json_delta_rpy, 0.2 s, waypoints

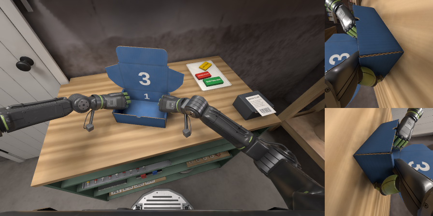R 518 -27 28, 62 -7 -78, 13 99 2, 5, tips 17 38 123, 22 59 124, 4 58 124, -12 59 121, -27 60 109. L 549 201 26, 71 -2 -70, 3 100 0, 5, tips 12 -37 125, 20 -56 124, 4 -58 124, -13 -58 122, -27 -64 109. Base. Head 0 52. Camera 96 1 560, 62 0 -78, 0 -100 0

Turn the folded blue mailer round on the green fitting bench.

{"right": {"position": {"x": 4.0, "y": 0.0, "z": -12.0}, "rotation": {"roll": -1.8, "pitch": -6.5, "yaw": -0.6}, "grip": 0.00, "thumb": {"thumb_x": -3.2, "thumb_y": 5.9, "thumb_z": -2.2}, "index": {"index_x": -0.9, "index_y": -1.1, "index_z": -0.1}, "middle": {"middle_x": 0.1, "middle_y": -6.3, "middle_z": -2.7}, "ring": {"ring_x": -0.1, "ring_y": -3.0, "ring_z": -1.1}, "little": {"little_x": -0.5, "little_y": -0.6, "little_z": 0.3}}, "left": {"position": {"x": -3.1, "y": -2.7, "z": -9.9}, "rotation": {"roll": -0.3, "pitch": -0.6, "yaw": -0.5}, "grip": 0.00, "thumb": {"thumb_x": 5.0, "thumb_y": -19.1, "thumb_z": -7.0}, "index": {"index_x": -0.2, "index_y": 4.1, "index_z": -1.4}, "middle": {"middle_x": 0.1, "middle_y": 0.8, "middle_z": 0.0}, "ring": {"ring_x": 0.5, "ring_y": 3.0, "ring_z": -1.3}, "little": {"little_x": -0.2, "little_y": 0.4, "little_z": 0.0}}, "base": {"forward": 0.1, "left": -0.1, "turn_left": 0.0}, "head": {"pan": 0.1, "tilt": -0.1}}
